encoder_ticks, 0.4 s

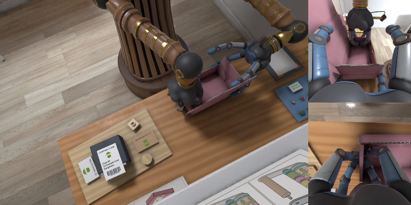R joints -10 11 -8 84 1 -93 -29, 613 -89 827, 3 0 -100, 68 73 2, 14, tips 0 -13 175, 22 1 174, 2 21 173, -10 -2 174. L joints 1 12 15 69 66 -100 31, 608 85 917, 1 -95 -32, -71 -23 67, 194, tips 0 107 179, 107 0 179, -1 -107 179, -108 -1 178. Torso joints 568. Base. Camera 837 -271 1601, -33 8 -94, 42 91 -7
1935,2176,1963,3003,2060,988,1714,14,0,-13,175,22,1,174,2,21,173,-10,-2,174,2057,2189,2215,2828,2796,909,2401,194,0,107,179,107,0,179,-1,-107,179,-108,-1,178,568,0,0,2048

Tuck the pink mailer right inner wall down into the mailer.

1934,2177,1962,2997,2060,993,1715,0,0,-7,172,21,-2,174,-2,20,173,0,1,168,2056,2193,2216,2814,2801,910,2394,183,0,117,175,120,-1,174,-27,-90,181,-86,-25,182,568,0,0,2048
